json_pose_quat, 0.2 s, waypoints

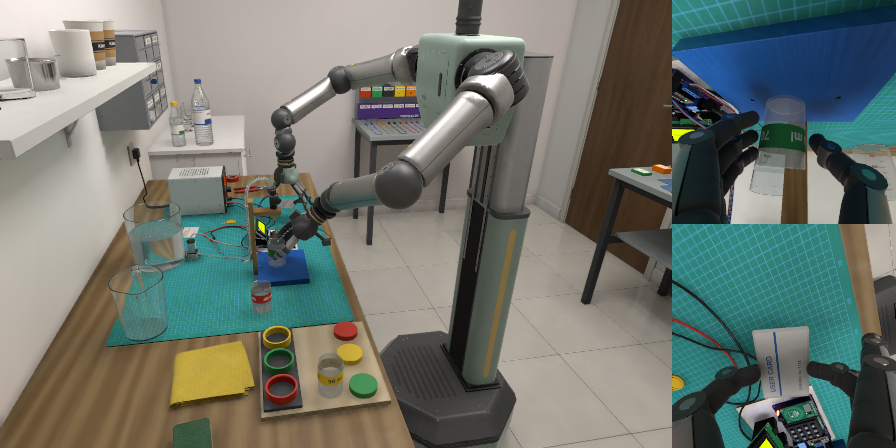R 528 -346 67, 0 0 -100, -95 32 0, 46, tips 0 -33 130, 23 88 141, 0 30 132, -23 78 145. L 575 15 71, 67 -18 -72, 24 97 -3, 56, tips 0 37 145, 23 -35 146, 0 -36 147, -23 -36 146. Base. Camera 613 1211 710, -15 -89 -42, -99 17 1
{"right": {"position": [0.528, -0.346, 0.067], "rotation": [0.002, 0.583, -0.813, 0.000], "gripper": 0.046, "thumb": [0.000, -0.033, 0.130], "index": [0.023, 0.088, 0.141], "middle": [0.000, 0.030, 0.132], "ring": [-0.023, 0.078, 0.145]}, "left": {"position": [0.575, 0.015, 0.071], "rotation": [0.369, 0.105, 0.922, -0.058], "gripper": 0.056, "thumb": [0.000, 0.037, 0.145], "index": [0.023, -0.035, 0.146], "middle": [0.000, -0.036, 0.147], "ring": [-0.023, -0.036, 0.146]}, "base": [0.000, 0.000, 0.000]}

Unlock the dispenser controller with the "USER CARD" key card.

{"right": {"position": [0.529, -0.342, 0.066], "gripper": 0.031, "thumb": [0.000, -0.026, 0.127], "middle": [0.000, 0.020, 0.128]}, "left": {"position": [0.551, 0.022, 0.078], "rotation": [0.372, 0.106, 0.920, -0.055], "gripper": 0.069, "thumb": [0.000, 0.044, 0.145], "index": [0.023, -0.043, 0.146], "middle": [0.000, -0.042, 0.146], "ring": [-0.023, -0.042, 0.146]}}
